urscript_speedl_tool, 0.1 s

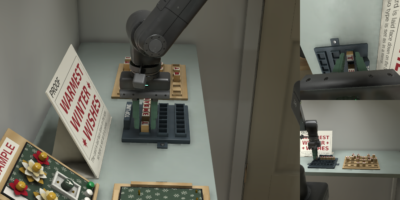R -7 556 1022, 0 100 0, -100 0 4, 27. Base. Camera 597, 0 44 90, 100 -1 0

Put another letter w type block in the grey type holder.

speedl(in_tool([-0.003, 0.004, -0.091, 0.00, 0.00, 0.00]), a=5)
rq_move(193)
set_base([0.000, 0.000, 0.00])
